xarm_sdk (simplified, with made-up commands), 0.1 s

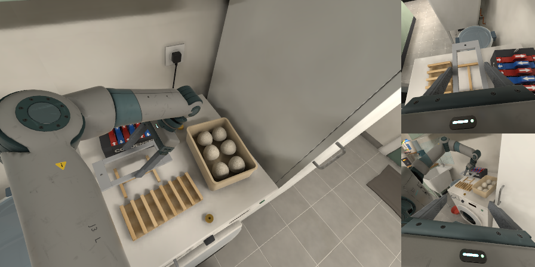R 362 -315 342, 23 87 -43, 85 -40 -34, 128. L 561 380 114, -33 59 -74, 88 48 0, 99. Base. Camera 241 261 701, 59 -14 -79, -4 -99 14
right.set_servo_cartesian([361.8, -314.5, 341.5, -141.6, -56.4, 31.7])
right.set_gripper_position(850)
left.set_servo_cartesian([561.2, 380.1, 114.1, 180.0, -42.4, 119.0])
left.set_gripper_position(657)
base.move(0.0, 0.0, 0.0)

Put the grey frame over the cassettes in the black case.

right.set_servo_cartesian([362.0, -314.4, 341.4, -141.8, -56.4, 31.8])
left.set_servo_cartesian([605.9, 390.8, 136.6, 180.1, -42.7, 117.3])
left.set_gripper_position(563)
base.move(0.1, -0.1, 0.0)
